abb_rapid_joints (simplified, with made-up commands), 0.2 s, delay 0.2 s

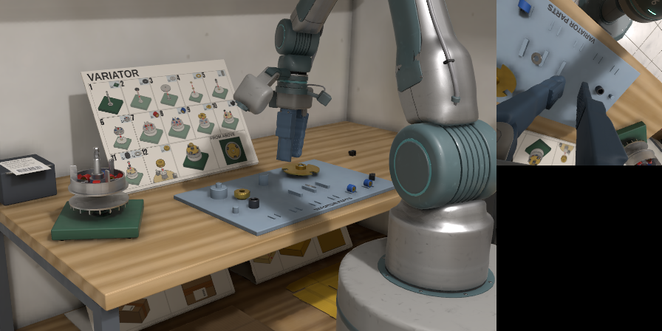R joints 19 19 114 8 51 -39, 474 -123 110, -2 12 -99, -24 96 13, 25. Torso joints 107. Base. Camera -404 795 460, 71 -65 -28, -68 -74 1
MoveAbsJ [18.9,19.1,113.7,8.2,50.8,-38.6], v10, fine, tool0;
g_MoveTo 24.8;
Set_torso [106.7];
Set_base [0.0,0.0,0.0];

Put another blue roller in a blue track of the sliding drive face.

MoveAbsJ [32.7,20.5,115.8,7.6,47.5,-41.3], v300, fine, tool0;
